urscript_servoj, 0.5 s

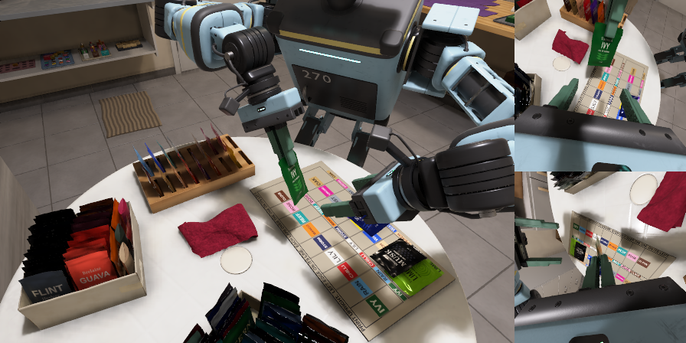R joints 140 16 -93 89 103 -58 70, 564 75 191, 17 52 -84, 8 -86 -51, 5. L joints 119 39 -63 68 120 -98 -71, 599 203 187, -21 -67 -71, -96 29 2, 76. Torso joints 256. Base. Camera 991 267 570, -64 -39 -66, -52 85 0
servoj([2.4522, 0.2834, -1.6249, 1.5473, 1.8053, -1.0175, 1.2289]) # right
rq_move(243) # right
servoj([2.0689, 0.6786, -1.1029, 1.1802, 2.0970, -1.7043, -1.2331]) # left
rq_move(78) # left
set_torso([0.256])
set_base([0.000, 0.000, 0.0000])

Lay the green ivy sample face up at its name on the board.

servoj([2.3765, 0.1694, -1.6177, 1.4361, 1.7485, -0.7971, 1.5676]) # right
rq_move(240) # right
servoj([2.0706, 0.6766, -1.0936, 1.1788, 2.1015, -1.7024, -1.2515]) # left
set_torso([0.254])
set_base([0.000, 0.000, 0.0003])
